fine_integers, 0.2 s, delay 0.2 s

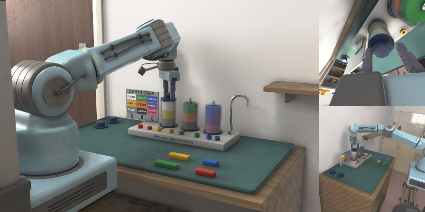R 756 87 159, 0 -1 -100, -61 -79 0, 52. Base. Camera -558 -664 445, 84 50 -22, 51 -86 0
75621,8717,15876,29679,-10162,85,5159,0,0,0

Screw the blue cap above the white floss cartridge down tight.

75104,9656,16295,31171,-3704,111,5158,3,-5,0
